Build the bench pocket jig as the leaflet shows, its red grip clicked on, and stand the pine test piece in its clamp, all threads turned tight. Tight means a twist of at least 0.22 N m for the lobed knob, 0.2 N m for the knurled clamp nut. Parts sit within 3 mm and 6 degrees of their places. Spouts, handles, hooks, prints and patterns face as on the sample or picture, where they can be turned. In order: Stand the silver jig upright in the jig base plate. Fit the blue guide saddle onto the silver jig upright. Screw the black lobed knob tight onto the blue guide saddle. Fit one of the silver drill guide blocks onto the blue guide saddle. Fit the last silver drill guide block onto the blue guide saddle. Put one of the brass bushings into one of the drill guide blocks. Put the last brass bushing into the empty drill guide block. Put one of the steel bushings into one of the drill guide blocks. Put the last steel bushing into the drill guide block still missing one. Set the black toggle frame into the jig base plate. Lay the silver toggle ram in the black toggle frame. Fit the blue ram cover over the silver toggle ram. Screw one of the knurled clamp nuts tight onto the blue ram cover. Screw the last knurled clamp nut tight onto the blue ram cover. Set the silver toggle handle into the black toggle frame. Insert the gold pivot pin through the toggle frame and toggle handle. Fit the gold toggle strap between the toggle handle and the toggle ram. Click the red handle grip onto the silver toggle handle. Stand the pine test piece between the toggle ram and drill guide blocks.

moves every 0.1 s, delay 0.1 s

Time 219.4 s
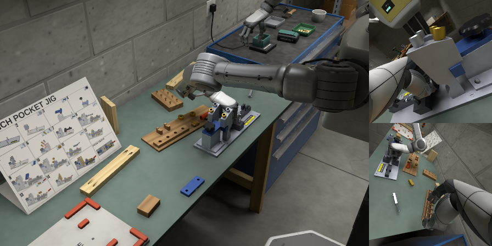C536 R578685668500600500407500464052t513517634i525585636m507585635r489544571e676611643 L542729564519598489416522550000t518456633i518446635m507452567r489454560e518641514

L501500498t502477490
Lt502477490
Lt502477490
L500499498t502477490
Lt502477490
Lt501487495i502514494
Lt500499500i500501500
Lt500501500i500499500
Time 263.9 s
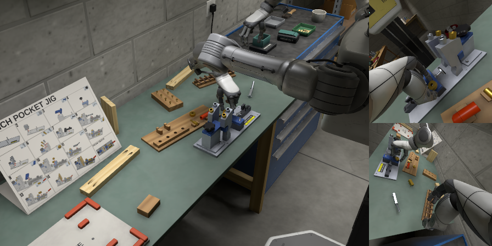C536 R578685668500600500407500464052t513517634i525585636m507585635r489544571e676613643 L540719577499600500429500570017t515472634i518426635m507451568r488454560e523631522

L500499497501442499500t500501500m500502508r500501507
L500499497501443499500m500500507r501501506
L501499497502443499500m500500502r501501505
L501498498502442500500m500500502r500501504
L501498498502442500500m500500502
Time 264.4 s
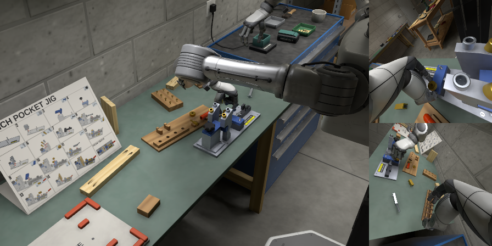C536 R578685668500600500407500464052t513517634i525585636m507585635r489544571e677613643 L540720576499600499403499474017t515472634i517425635m507453577r489456569e505627499

L502498499502443500500
L503498499502443499500m499499502
L504498499501443499500
L503498499501443500500m500500501e532453543
L500498499501442501500e529474538
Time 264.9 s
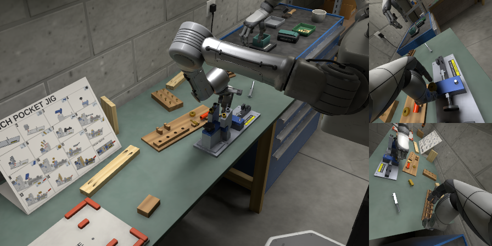C536 R578685668500600500407500464052t513517634i525585636m507585635r489544571e677613643 L541719576502600499474500403018t515473634i517425635m506453580r489456571e505607498

L498499497500442502500t500499500e516501524
L498500495500443503500e504526514
L499501494499443502500t500498500e507531518
L501501495498443502500
L503500498498445502500
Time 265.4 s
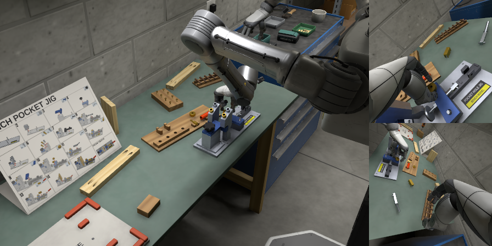C536 R577685668500600500407500464052t513517634i525585636m507585635r489544571e676612643 L540719576502600501571499429018t515473634i517425635m507453580r489456571e512608510

L504499498499455502500e520516525
L503498498499467502500e512516515
L501499497499482501500
hold
L500499498500499501500
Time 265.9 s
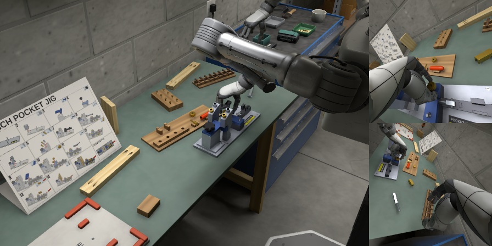C536 R578685668500600500407500464052t513517634i525585636m507585635r489544571e676612643 L541719576501600500600499493017t515473634i517425635m507453580r489456571e519617519

hold
hold
hold
L500499499
L500499499500501500500t500497500i499503500
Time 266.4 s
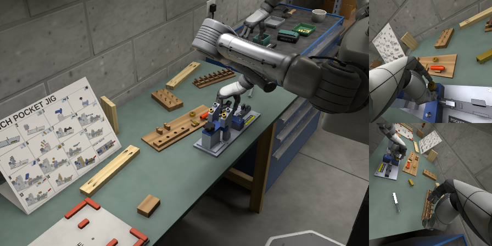C536 R578685668500600500407500464052t513517634i525585636m507585635r489544571e676612643 L541719576500600500600500494017t515473634i517425635m507453580r489456571e520617520

L499498499500502500500t501494500i500507500
L499498498500504500500t501496500i500505500
L500499498500507500500t500496500i500506500
L501499498501513500500t500498499i500504499
L500499498501522500500t501491498i502511497m500500498r500500498
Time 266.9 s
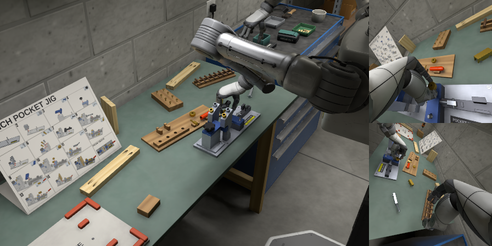C536 R578685668500600500407500464052t513517634i525585636m507585635r489544571e676612643 L540719576500600499599500488011t515469634i516430636m507453580r489456571e519616519

L500499498500534500500t501484495i503518494m500500496r500500497e487490484
L500499499500547500500t501481494i503519493r500500497e482488476
L500499499500554500500t502480494i503519493m500500497r500500497e478489469
L500499498500557499500t501480494m500500497r500500497e476491464
L500499498500558499500t502480494m500500497r500499497e479493466
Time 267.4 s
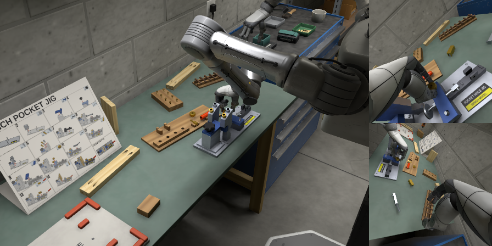C536 R578685668500600500407500464052t513517634i525585636m507585635r489544571e676613643 L540719576499600499563500422009t516468634i517433635m507453576r489456567e511611509

L500499498501558499500t502480494m500500497r500499497
L499499498501557499500t502480494m500500497r500499497
L499499498500557499500t502480494i503518494m500500497r500499497
L499499499500557499500t502480494m500500497r500499497
L499499499500557499500t502480494m500500497r500499498
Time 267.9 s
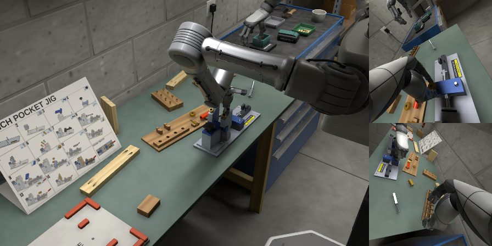C536 R578685668500600500407500464052t513517634i525585636m507585635r489544571e676613643 L540719576499600500475499403009t516468634i517433635m507453571r489455562e503610495

L499499499500557499500t502480494m500499498e505520513
L498499500500557499500t502480494m500499498
L499499500499557499500t502481494
L499499500499557500500t501481494i503520493
L500500501499557500500t501482494
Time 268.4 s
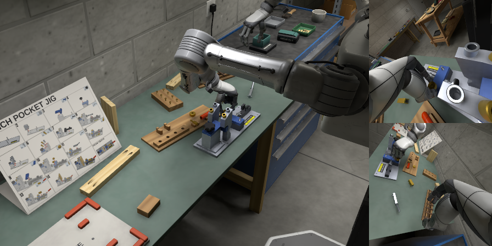C536 R578685668500600500407500464052t513517634i525585636m507585635r489544571e677613643 L540719576500600501402500482009t516466634i517431636m507452567r489454560e507618503

L500499501499557500500t501482494
L500499501499557501500t501482494e539521542
L501499500500557501500t501482494e536521536
L501499500500556501500t501483494
L501500500499557501500t501483494
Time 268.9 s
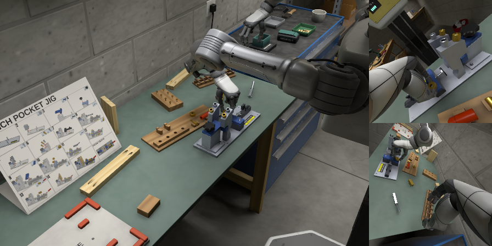C536 R578685668500600500407500464052t513517634i525585636m507585635r489544571e676613643 L540719576501600501434500575009t516466634i517431635m507452567r489454560e523627523

L501499500499557502500t501483494
L501499500500557501500t501482494e525489520
L501499500500551501500t501482495
L501499500500540501500t501482495
L501499500500526501500t501482495
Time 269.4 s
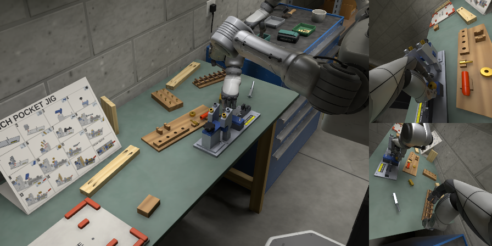C536 R578685668500600500407500464052t513517634i525585636m507585635r489544571e676613643 L540719576500600500524500597009t516467634i516431635m507452567r489454560e535621533

L501499499500512500500t501482494
Lt501482494
Lt501482494
Lt501482494
L501499499500499500500t500491497i501511497
L501499499500496500500t500501500i500501500
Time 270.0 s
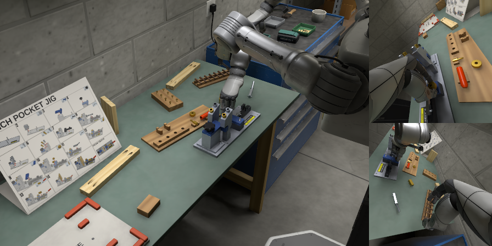C536 R578685668500600500407500464052t513517634i525585636m507585635r489544571e676613643 L540719576500600500540500592009t516466634i516431635m507452567r489454560e537617534

L501499499501489500500i500499500
L501499499501480500500
L500500499500467500500t500501500i500500499
L500500499500454500500
L500500498501446500500t499504500i500498500
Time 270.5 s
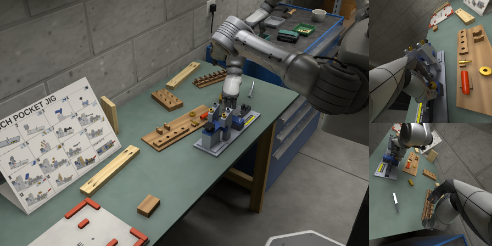C536 R578685668500600500407500464052t513517634i525585636m507585635r489544571e676613643 L540719576500600500512500599012t516468634i516428636m507452567r489454560e535622533

L500499497501443500500i500498500
L499499497501443499500i501498500
L499499497501443499500m500500501r500500501
L500499497501443499500t500501500m500501506r500502505
L501499498501442499500i500501500m499500507r501503507e464499458
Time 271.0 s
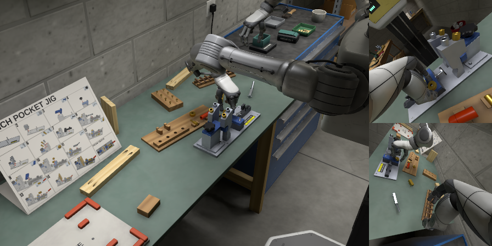C536 R578685668500600500407500464052t513517634i525585636m507585635r489544571e676613643 L540720576499600500422499562017t515472634i517425635m507452568r489454561e520630520

L501499498501442499500i499501500m499500506r501502507
L500499497501443499500m500500506r500501505
L500499497502443499500m500500502r500500503
L501498498502442500500m500500502r500500502
L502498498502442500500m500500502
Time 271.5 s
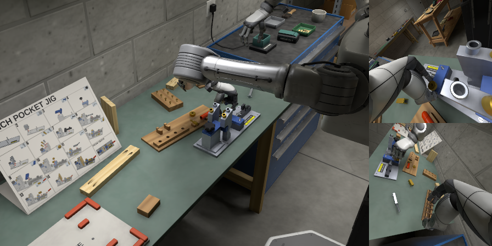C536 R578685668500600500407500464052t513517634i525585636m507585635r489544571e676613643 L540720576499600499407499464017t515472634i516425636m507453577r489457570e504626497

L503498499502443500500
L504498499502443500500m500500502
L503498499501443500500m500500502e527450538
L501498499501443500500e529465538
L499499498501443501500e522489530
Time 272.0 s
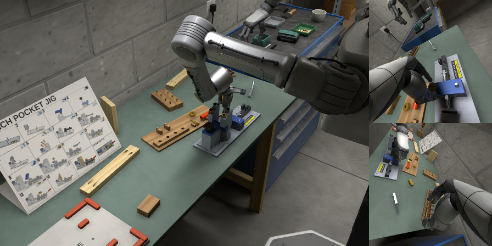C536 R578685668500600500407500464052t513517634i525585636m507585635r489544571e676613643 L541719577502600499485500401018t515473634i516426636m507453579r490457571e507605501

L499499496501443502500e510514519
L499500495499443502500e505533515
L500501495498443502500
L502500496498443502500
L503498498499449502500e523515530
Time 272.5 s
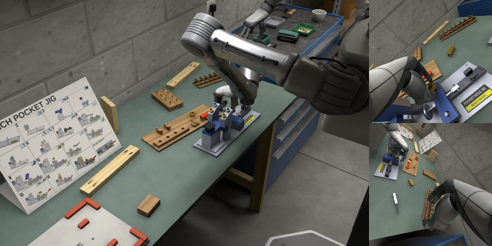C536 R577685668500600500407500464052t513517634i525585636m507585635r489544571e676613643 L540720576502600501578499437018t515473634i516426636m507453580r490457571e513610511

L503499498499460502500
L502499498499474502500e511516513
hold
hold
hold
